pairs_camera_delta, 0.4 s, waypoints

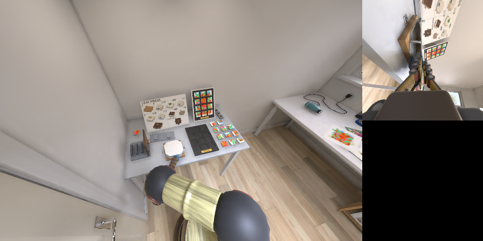R -46 289 918, 33 -60 73, -2 -78 -63, 1. Base. Camera 925, 0 -68 -73

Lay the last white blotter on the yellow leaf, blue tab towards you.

position x=+0 y=+3 z=+3 rotation rx=+1.3 ry=-0.2 rz=+0.1 grip=-1 | base forward=+0 left=+0 turn_left=+0.0
